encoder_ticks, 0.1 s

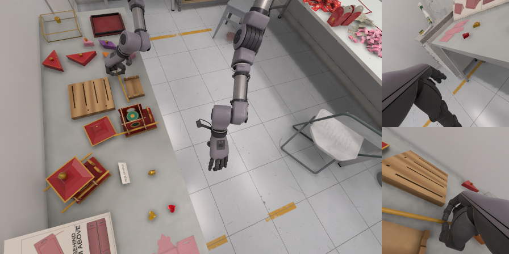R joints -45 18 111 -25 -74 110, 135 -454 819, 0 0 -100, 0 -100 0, 0, tips 15 36 108, 21 52 109, 5 44 65, -12 41 57, -27 38 53. L joints 31 -16 45 155 41 -162, 609 -15 814, 0 0 -100, -100 0 0, 96, tips 15 12 123, 26 -105 124, 5 -106 125, -16 -106 122, -40 -102 103. Torso joints 568. Base. Camera 806 -202 1570, -41 13 -90, 10 99 10
1540,2248,3306,1768,1205,3305,0,15,36,108,21,52,109,5,44,65,-12,41,57,-27,38,53,2395,1864,2556,3810,2511,202,96,15,12,123,26,-105,124,5,-106,125,-16,-106,122,-40,-102,103,568,0,0,2048

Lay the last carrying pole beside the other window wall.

1540,2249,3306,1769,1205,3305,0,17,41,105,21,47,106,5,45,63,-11,41,57,-27,39,52,2395,1864,2555,3810,2511,202,96,15,12,123,26,-105,124,5,-106,125,-16,-106,122,-40,-102,103,568,0,0,2048
